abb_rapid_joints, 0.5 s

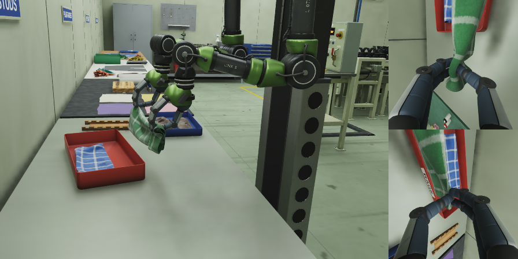R joints -16 -12 117 0 -103 17, 462 -143 1041, 66 -1 -75, 75 -2 66, 0, tips 0 -9 143, 12 1 145, -12 2 145. L joints -19 -11 113 0 -103 18, 461 118 1027, 63 -1 -78, -78 1 -63, 0, tips 0 10 145, 12 -4 147, -12 -7 147. Torso joints 840. Base. Camera 710 1078 1316, -35 -89 -29, -93 35 4
T_ROB_R: MoveAbsJ [-15.7,-12.5,116.8,-0.4,-102.7,16.7], vmax, fine, tool0;
T_ROB_R: g_MoveTo 0.0;
T_ROB_R: Set_thumb [0.0,-8.9,142.8];
T_ROB_R: Set_index [11.5,1.1,145.1];
T_ROB_R: Set_middle [-11.5,1.7,145.1];
T_ROB_L: MoveAbsJ [-18.7,-10.6,113.3,0.4,-103.5,17.8], vmax, fine, tool0;
T_ROB_L: g_MoveTo 0.0;
T_ROB_L: Set_thumb [0.0,10.4,145.0];
T_ROB_L: Set_index [11.5,-4.5,147.3];
T_ROB_L: Set_middle [-11.5,-6.7,147.5];
Set_torso [839.8];
Set_base [0.0,0.0,0.0];

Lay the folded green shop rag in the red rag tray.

T_ROB_R: MoveAbsJ [-15.9,-12.5,116.9,-0.4,-102.7,16.9], vmax, fine, tool0;
T_ROB_R: Set_thumb [0.0,8.5,133.7];
T_ROB_R: Set_index [11.5,-12.7,137.7];
T_ROB_R: Set_middle [-11.5,-12.4,137.5];
T_ROB_L: MoveAbsJ [-18.6,-10.8,113.5,0.5,-103.4,17.6], vmax, fine, tool0;
T_ROB_L: Set_thumb [0.0,-11.5,134.2];
T_ROB_L: Set_index [11.5,14.7,137.1];
T_ROB_L: Set_middle [-11.5,11.9,138.1];
Set_base [17.9,-123.1,2.9];
